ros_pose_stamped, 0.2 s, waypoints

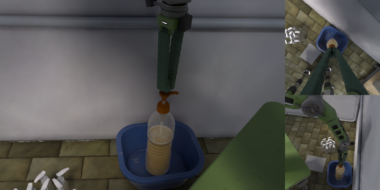R 574 -272 403, 0 0 -100, 0 -100 0, 0. Camera 185 294 892, 51 -60 -62, -75 -67 3
pose: {position: {x: 0.5737, y: -0.2720, z: 0.4028}, orientation: {x: 1.000, y: 0.002, z: 0.001, w: 0.001}}
gripper: {position: 0.0000}

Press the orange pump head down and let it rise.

pose: {position: {x: 0.5737, y: -0.2720, z: 0.3968}, orientation: {x: 1.000, y: 0.002, z: 0.001, w: 0.002}}
